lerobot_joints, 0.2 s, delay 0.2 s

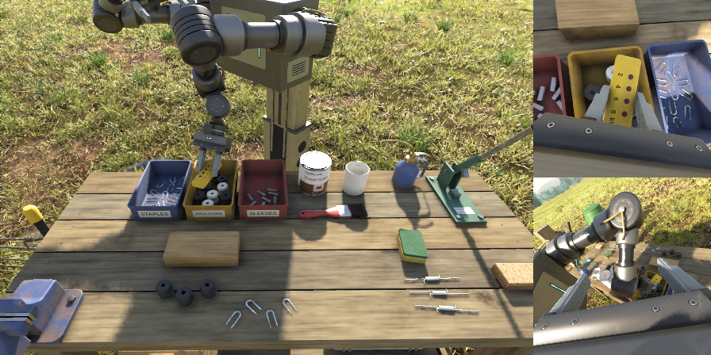R joints 86 37 -32 136 -64 15 -50, 374 -48 543, 7 93 -37, 98 -13 -15, 110. L joints 102 -8 -137 127 -76 -32 71, 452 157 121, 51 23 -83, 40 -91 0, 41. Torso joints 869. Camera 843 809 711, -55 -54 -64, -70 71 0
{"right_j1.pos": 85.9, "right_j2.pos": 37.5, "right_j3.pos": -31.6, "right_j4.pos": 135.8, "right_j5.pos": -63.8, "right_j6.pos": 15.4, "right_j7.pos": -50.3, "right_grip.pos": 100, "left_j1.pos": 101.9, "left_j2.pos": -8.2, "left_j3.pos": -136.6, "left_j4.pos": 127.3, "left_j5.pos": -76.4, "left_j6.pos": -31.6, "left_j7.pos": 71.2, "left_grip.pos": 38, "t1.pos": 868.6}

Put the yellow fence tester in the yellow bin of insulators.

{"right_j1.pos": 85.9, "right_j2.pos": 37.5, "right_j3.pos": -31.6, "right_j4.pos": 135.8, "right_j5.pos": -63.8, "right_j6.pos": 15.5, "right_j7.pos": -50.4, "right_grip.pos": 100, "left_j1.pos": 96.7, "left_j2.pos": -6.9, "left_j3.pos": -139.3, "left_j4.pos": 122.1, "left_j5.pos": -75.2, "left_j6.pos": -35.4, "left_j7.pos": 67.7, "left_grip.pos": 29, "t1.pos": 868.6}
